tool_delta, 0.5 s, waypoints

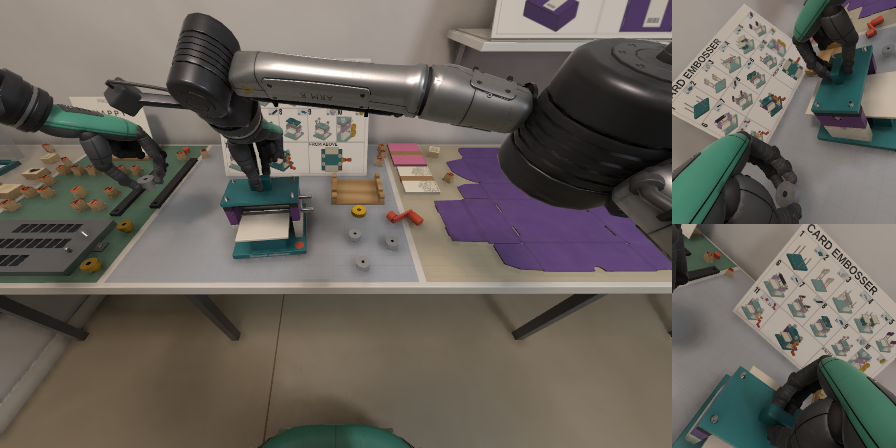R -144 246 352, 1 100 0, -8 0 100, 12, tips 15 31 125, 23 58 125, 5 58 126, -10 43 56, -22 41 51. L -344 238 340, 0 100 -1, -60 0 -80, 18, tips 15 -29 124, 24 -61 125, 6 -64 125, -10 -43 56, -22 -42 51. Base. Head 0 32. Camera 389, 0 72 69, 100 0 0

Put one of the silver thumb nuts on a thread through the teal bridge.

R500500500501500500512t500493500i500508500m500509500r500500503l500500502 L501500499500501500485t502483495i498504499m499511495r500500500l500500500 B500500500 E501500
